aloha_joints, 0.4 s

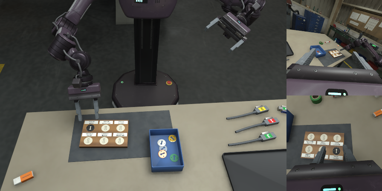R joints 50 32 -29 80 -73 -48 -92, 678 -219 847, 57 9 -82, 15 -99 0, 51. L joints -31 49 48 131 -44 23 -94, 456 266 1043, 70 -71 -7, -66 -68 32, 110. Torso joints 612. Camera 1166 -14 1529, -66 0 -75, -1 100 1
[-0.537, 0.852, 0.845, 2.292, -0.765, 0.399, -1.644, 1.00, 0.868, 0.561, -0.510, 1.399, -1.274, -0.840, -1.607, 0.46, 0.612]

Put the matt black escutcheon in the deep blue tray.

[-0.538, 0.850, 0.846, 2.292, -0.766, 0.402, -1.645, 1.00, 0.876, 0.527, -0.555, 1.313, -1.233, -0.859, -1.620, 0.46, 0.612]
